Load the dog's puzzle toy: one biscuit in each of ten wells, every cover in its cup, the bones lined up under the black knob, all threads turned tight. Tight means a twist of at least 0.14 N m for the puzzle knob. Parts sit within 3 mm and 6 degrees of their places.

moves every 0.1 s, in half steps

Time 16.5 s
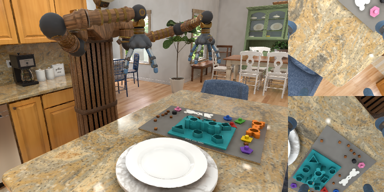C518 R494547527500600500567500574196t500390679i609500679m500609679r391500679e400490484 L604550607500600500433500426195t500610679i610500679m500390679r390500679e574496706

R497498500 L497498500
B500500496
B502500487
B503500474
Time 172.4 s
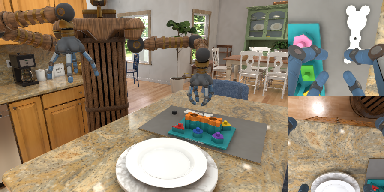C518 R412547493500600500598500520196t500390679i609500679m500609679r391500679e309490515 L584604542501600501481499598049t500535677i534500677m500465677r467500677e594520646

L513542584500500502500t500502501i503500501m500498501r497500501e489530571
L507540562500500502500i505500502m500496502e490524551
L503532539t500502501
L499516518
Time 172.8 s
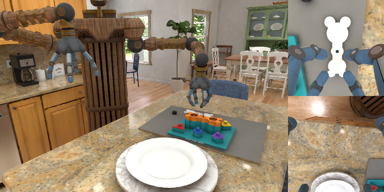C518 R412547494500600500598500520196t500390679i609500679m500609679r391500679e309490515 L586613556500600500481500598053t500536678i536500678m500464678r464500678e591524660

L499504506500500500500
hold
L498498502
L498502502
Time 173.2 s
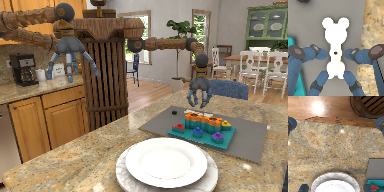C518 R412547493500600500598500520196t500390679i609500679m500609679r391500679e309490515 L586614557500600500481500598053t500537679i536500679m500464678r464500678e591524661

L498520502
L496542501
L496554501
L498554502
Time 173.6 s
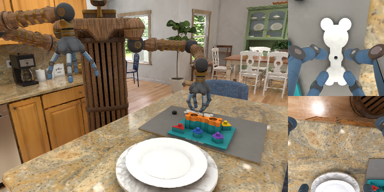C518 R412547493500600500598500520196t500390679i609500679m500609679r391500679e310490515 L586622557500600500481500598053t500537679i536500679m500464678r464500678e591530660

L498538502
L498520502e503508486
Le503502484
hold
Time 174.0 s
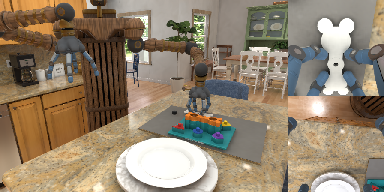C518 R412547493500600500598500520196t500390679i609500679m500609679r391500679e309490515 L586627557500600500481500598053t500537679i536500679m500464678r464500678e591532659

hold
Lt500497500i498500500m500502500r502500500
Lt500495500i496500500m500504500r504500500
Lt500495500i496500500
Lt500495500i495500500m500504500r504500500
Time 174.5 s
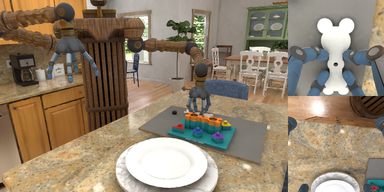C518 R412547494500600500598500520196t500390679i609500679m500609679r391500679e310490515 L586627557500600500481500598046t500532679i533500679m500467678r467500678e591532659

Lt500495500i495500500m500504500r504500500
Lt500495500i495500500m500504500r504500500
Lt500501500i500500499m500505500r504500500
Lt500501499i501500499m500499500r505500500
L498500502t500495498i495500498m500503498r503500499
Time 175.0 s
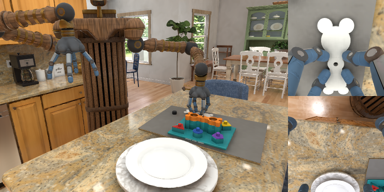C518 R412547493500600500598500520196t500390679i609500679m500609679r391500679e310490515 L586627557500600500481500598041t500531679i531500678m501470679r471501679e591532659

Lt500492497i490500497m499508496r506499496
Lr506499496
hold
Lm499505498
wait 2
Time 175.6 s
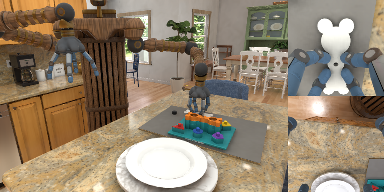C518 R412547493500600500598500520196t500390679i609500679m500609679r391500679e310490515 L586627557500600500481500598033t500526677i527498678m501473677r473501677e591532659

L498490502
L498476500
L496454491
L492438476
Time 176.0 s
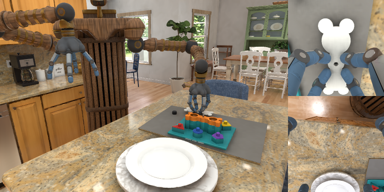C518 R412547494500600500598500520196t500390679i609500679m500609679r391500679e310490515 L586620555500600500481500598032t500525677i526498678m501473677r473501677e591530659

L489432451e513470439
L485434428e516472415
L484438414e514476401
L482444411e510482400
